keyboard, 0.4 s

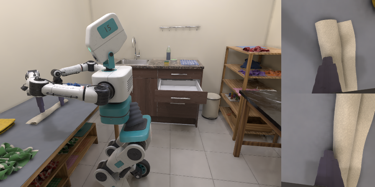R -658 552 1270, 0 100 0, -99 0 16, 0. L -703 510 1065, 0 100 0, -99 0 17, 0. Base. Camera 1351, -1 35 94, 100 2 0

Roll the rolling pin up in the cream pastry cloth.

L> d22 f2 s3
